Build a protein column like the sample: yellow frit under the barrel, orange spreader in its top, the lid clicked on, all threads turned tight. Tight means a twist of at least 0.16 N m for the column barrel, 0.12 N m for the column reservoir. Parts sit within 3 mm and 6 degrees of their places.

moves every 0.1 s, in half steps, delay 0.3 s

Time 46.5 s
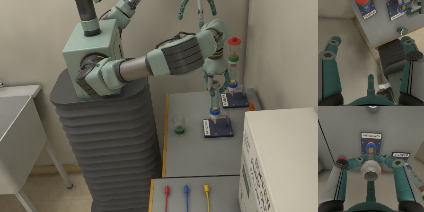C537 R533657481500600500548500588026t500479647i518510647m481510646e503584419 L525605539500600500504500400142t500582647i571459647m429459647e488563597

R496498501500384500500t500496500i503502500m497503500
R496498501500368500500t500495500i504502500m496503500
R498498500500362500500
R498498500500360500500t500498500e499492508
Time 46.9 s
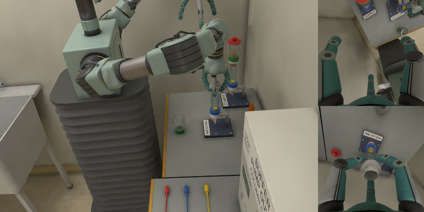C537 R533657481500600500516500599032t500476647i520512647m479511646e503583419 L525605539500600500504500400142t500582647i571459647m429459647e488563597

R498498500500362500500
R496498501500362500500
R496496501500362500500
R496496501500360500500
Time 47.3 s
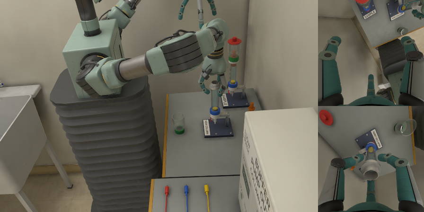C537 R534657481500600500440500580040t500472647i524514647m476514646e503582420 L525605539500600500504500400142t500582647i571459647m429459647e488563597

R498498500500360500500
R498498500500360500500
R498498500500362500500
R498498500500362500500
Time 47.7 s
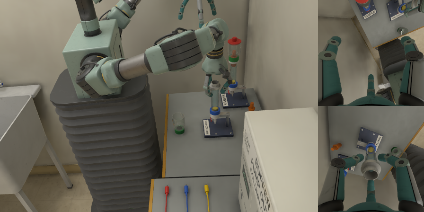C537 R533657481500600500400500501040t500472647i524514647m476514646e502581420 L525605539500600500504500400142t500582647i571459647m429459647e488563597

R496498501500362500500
R496498501500360500500e501494506
R496498501500360500500
R498498500500362500500
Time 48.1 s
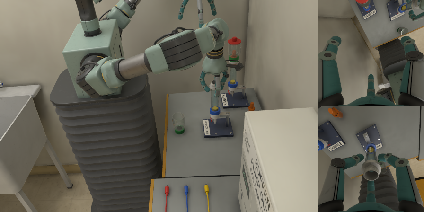C537 R533657481500600500430500429040t500472647i524514647m476514646e502581421 L525605539500600500504500400142t500582647i571459647m429459647e488563597

R498498500500362500500
R498496500500362500500
R498496500500360500500
R498496500500360500500
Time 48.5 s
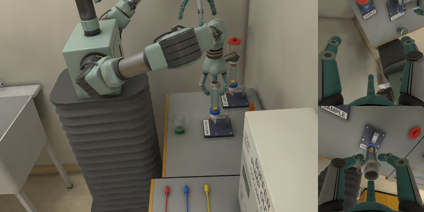C537 R533657481500600499494499400040t500472647i524514647m476514646e502580421 L525605539500600500504500400142t500582647i571459647m429459647e488563597

R498498500500360500500
R496498501500362500500
R496498501500364502500
R496498501500380502500
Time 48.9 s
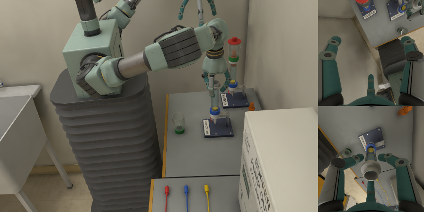C537 R534657481500600500575500434040t500472647i524514647m476514646e502579421 L525605539500600500504500400142t500582647i571459647m429459647e488563597

R498498500500402500500t500505500i496498500m504498500
R498498500500438500500t500506500i495497500
R498498500500468500500m504498500
R498496500500488500500t500506500i495497500m504498500
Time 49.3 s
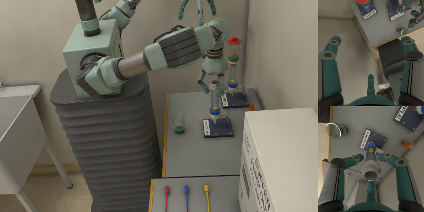C537 R533657481500600500600500501039t500473647i524513647m476513646e502580421 L525605539500600500504500400142t500582647i571459647m429459647e488563597

Rt500506500i495497500m504498500
Rt500501500i495497500m504498500
R498498500500502500500t500505498i494497497m505497498
R498498500500524500500t500512494i486492492m513492493e501496506
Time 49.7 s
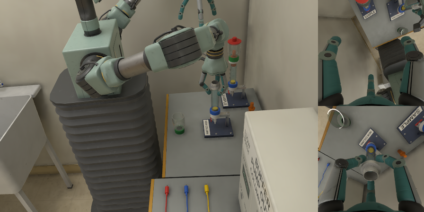C537 R533657481500600500599500515028t500478647i519511647m480511647e502580421 L525605539500600500504500400142t500582647i571459647m429459647e488563597

R498498498500554500500t500518491i479488487m521488488
R498498500500590498500t500519491i478488487m521488488
R498498500500616498500t500518491
R498498500500630500500
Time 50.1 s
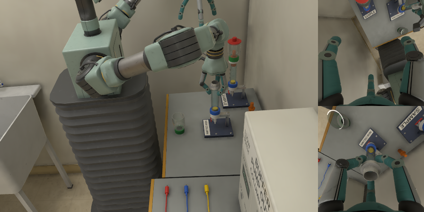C537 R533657481500600500600500504025t500480647i518509647m482511646e502579421 L525605539500600500504500400142t500582647i571459647m429459647e488563597

R498496500500636500500
R498496500500636500500
R496496501500636500500
R496496501500636500500
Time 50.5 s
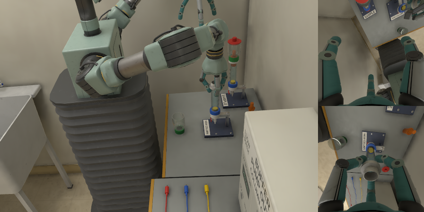C537 R533657481500600500585500447025t500480646i517509647m482511646e502579421 L525605539500600500504500400142t500582647i571459647m429459647e488563597

R496498501500638500500e503502504
R496498501500638500500m519487488
R496496501500638500500
R496496501500636500500
